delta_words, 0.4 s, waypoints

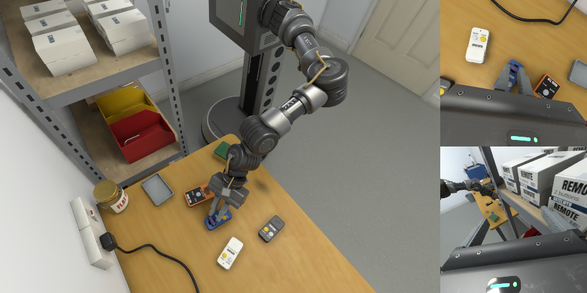R -241 403 868, 10 27 -96, -99 -1 -10, 110. L -5 713 248, -36 80 -48, -80 0 60, 17. Camera 772, 1 82 57, 100 -1 0

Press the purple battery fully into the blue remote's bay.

R right 0 L right 7 up 1 away 4 tipaway 3 cw 20 tipright 3
